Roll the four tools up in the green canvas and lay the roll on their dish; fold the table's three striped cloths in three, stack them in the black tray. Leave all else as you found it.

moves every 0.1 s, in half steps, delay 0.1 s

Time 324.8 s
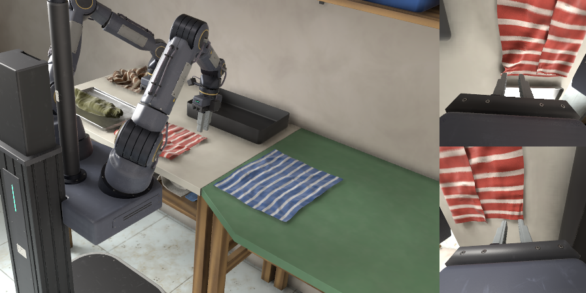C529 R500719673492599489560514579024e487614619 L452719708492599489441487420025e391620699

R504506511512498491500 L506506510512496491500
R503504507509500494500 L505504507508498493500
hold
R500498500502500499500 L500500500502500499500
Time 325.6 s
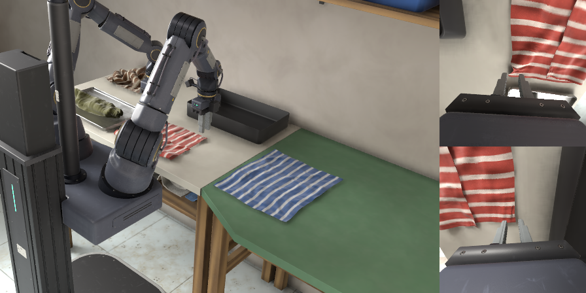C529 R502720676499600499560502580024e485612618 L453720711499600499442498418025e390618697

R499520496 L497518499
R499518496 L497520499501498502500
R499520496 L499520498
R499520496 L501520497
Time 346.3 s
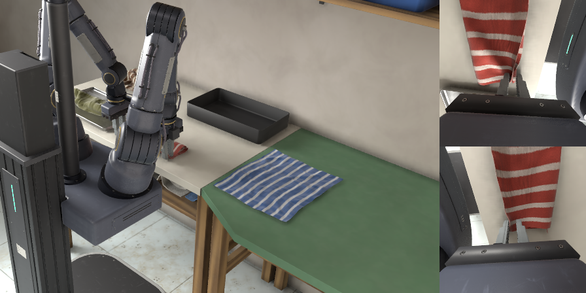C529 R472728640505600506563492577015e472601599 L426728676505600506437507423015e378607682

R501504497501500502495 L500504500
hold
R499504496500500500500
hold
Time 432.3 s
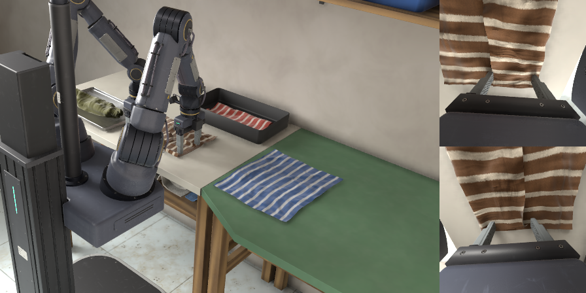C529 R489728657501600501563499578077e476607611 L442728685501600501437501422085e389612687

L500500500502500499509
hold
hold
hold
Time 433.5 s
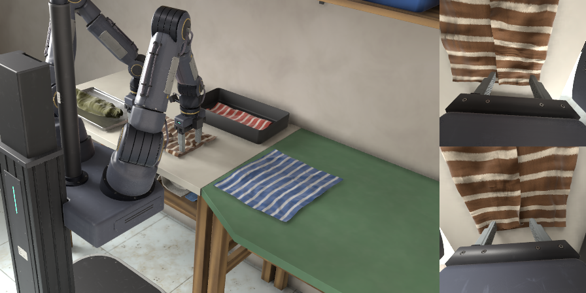C529 R491727659504600504563494577072e475606610 L444725687502600501437502423074e387611686

R516498519500500500476 L523486536500500500474
R517500521 L527488541
R520500522500500500493 L530490544499500503479
R520500524 L530494542
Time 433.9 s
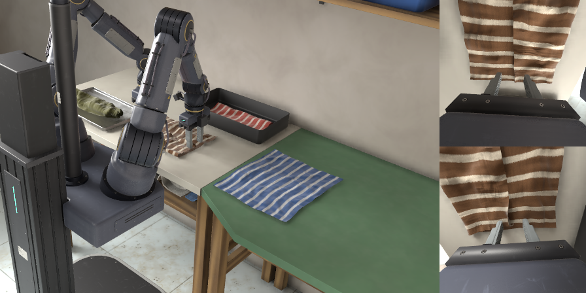C529 R494727663504600504563494577037e477608612 L450722696501600501437502423043e388613689

R521498526 L530494542500500500494
R520498524 L526494539
R522496522 L524496538
R522492523498500501500 L523498536
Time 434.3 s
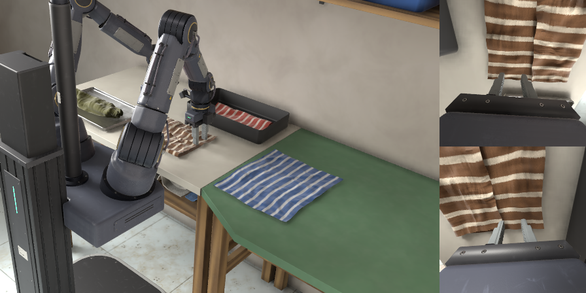C529 R499727669504600504563494577036e479610616 L456721705501600500437501423036e392616693

R526484526496500501497 L522498534500500500500
R529478529496500501497 L521498530
R531478529497500503497 L519498525500500500497
R528482527 L514498518
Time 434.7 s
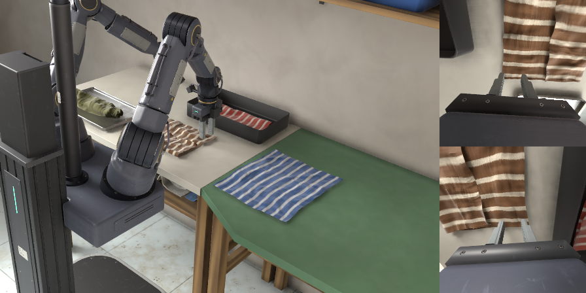C529 R505723675502600502563497577034e482612618 L461721712501600500437500423036e395620696

R522484523497500503500 L508498510
R515490516 L504500505500500500500
R510496509498500501500
R506498504
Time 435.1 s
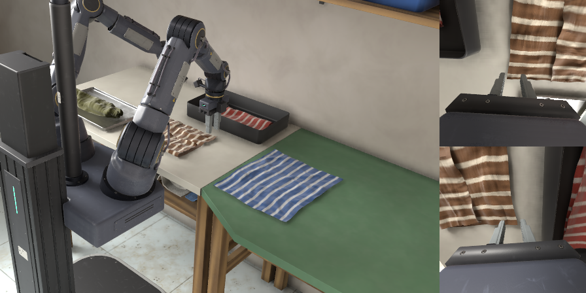C529 R509721679500600500563500577033e485615621 L462721714500600500437500423033e397621697

hold
hold
hold
R500506496500494500500 L498504501501500502500
R499512492501488502500 L494510502
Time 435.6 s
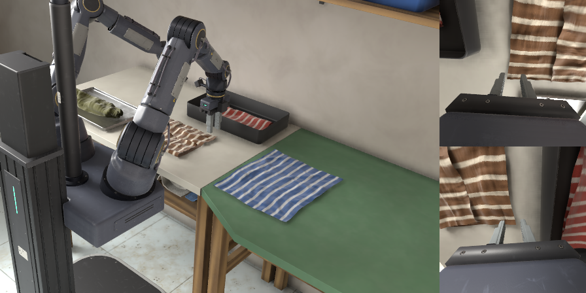C529 R510721680500600500563500577033e485616621 L462721714500600500437500423033e397621698

R501518491499484503500 L493516503
R501518491500482500500e506508509 L492518501498500501500
R500518494500486500500 L494518500
R500518494500492500500 L496518500
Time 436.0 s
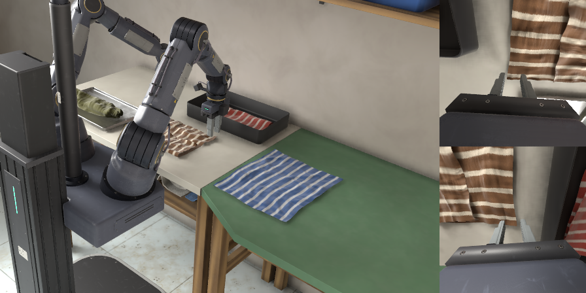C529 R510724678499600499555501584033e487617622 L461724715499600499437499423033e398623699

R501514497 L499514498
R499510498 L500510500
hold
R499502498 L499500498
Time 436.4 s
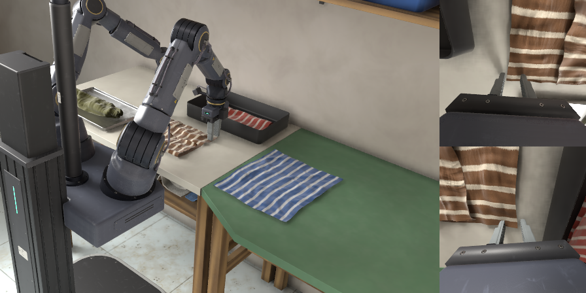C529 R510728678499600499552501586033e487618623 L461727715499600499437499423033e399624700

hold
hold
hold
R499502498 L499504498501500502500
R500506500 L499508498
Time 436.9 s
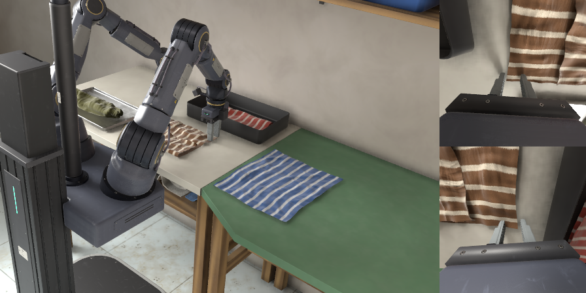C529 R510728678499600499552501585033e487618623 L461728715499600499437499423033e399624700

R500508500 L499508498
R499508498 L499506498
L499508498
R499508498500500500496 L499508498500500500496
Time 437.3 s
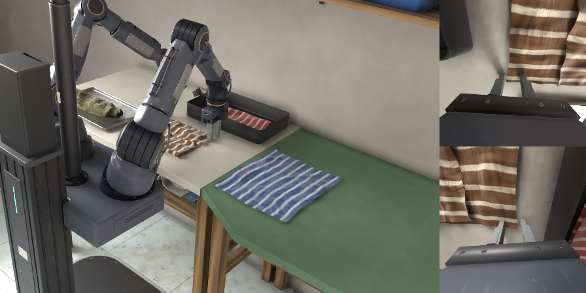C529 R510728678499600499552501585033e488618624 L461729715498600499437498423033e400625700

L499506498
R499506498
hold
L500506500501498497495
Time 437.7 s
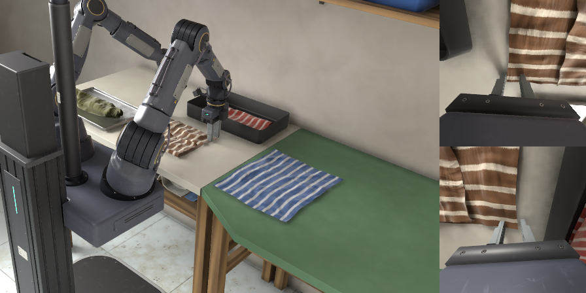C529 R510728678499600499552502585032e488619624 L461729715498600499437498423030e400625700

R500506500500500500496 L500504500
L500504500502500499500
R500504500502500499497
hold
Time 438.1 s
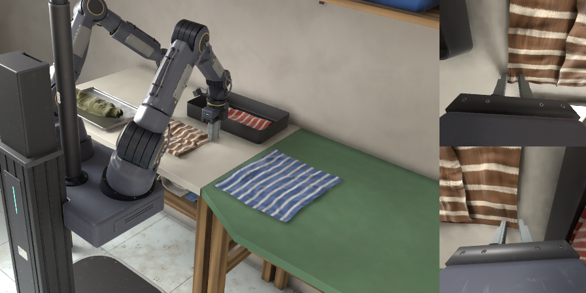C529 R510729678499600498552502586026e488619624 L461729715499600499437498422025e400625700

hold
R500506500499500498497 L500506500500500500496
hold
hold
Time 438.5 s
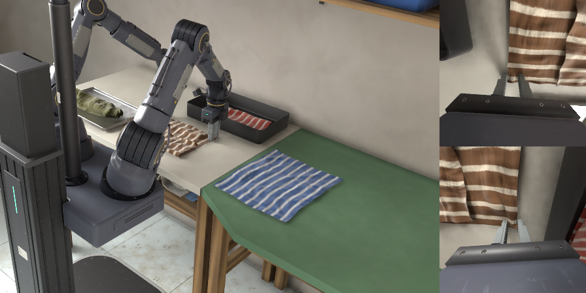C529 R510728678499600498552502586021e488619624 L461729715498600499437498423025e400625700

R501506497502500499500
hold
L498504501
R502504499500500500496 L498504501501500497496
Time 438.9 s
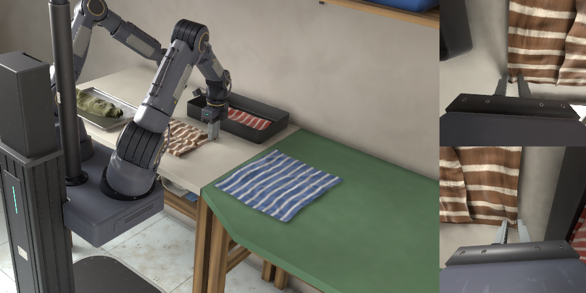C529 R510728678499600499552502586020e488619624 L461729715498600499437498423021e400625700

hold
R500506500 L500506500
R499506498
hold
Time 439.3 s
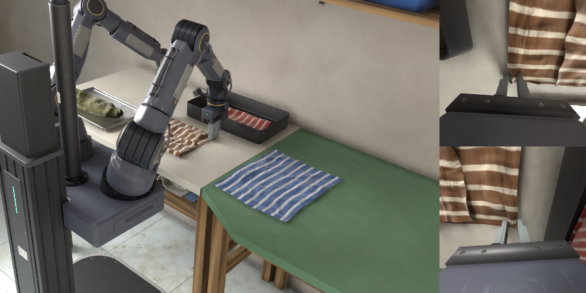C529 R510728678499600498552502586017e488619624 L461729715499600499437498423018e400625700

hold
R499506498502500499496 L499504498502500499495
hold
L500506500
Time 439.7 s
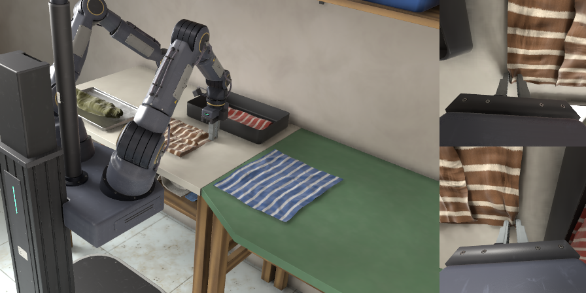C529 R510728678499600499552502586013e488619624 L461729715499600499437499423018e400625700

hold
R502506499
hold
R500506500499500498493 L498506501500500500493
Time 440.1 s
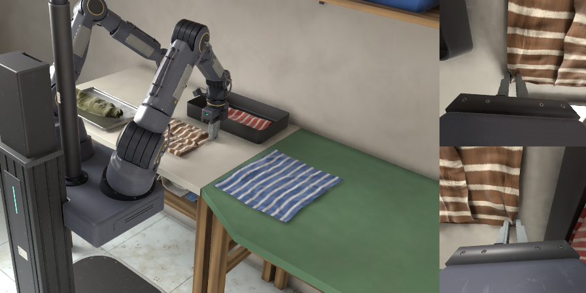C529 R510728678499600499552501586013e488619624 L461729715499600499437499423013e400625700

R499506498499500498493 L498506501500500500493
R501506497500500500493
hold
hold
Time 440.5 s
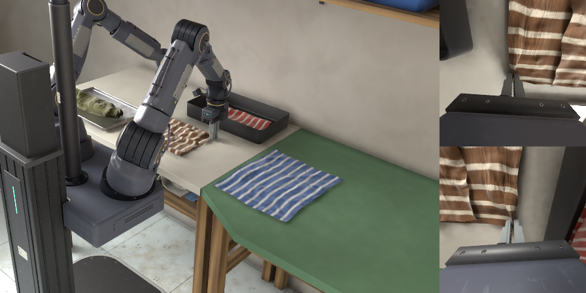C529 R510728678499600499552502586006e488619624 L461729715499600499437498423004e400625700

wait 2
R499506498499500498490
hold
L497504499
hold
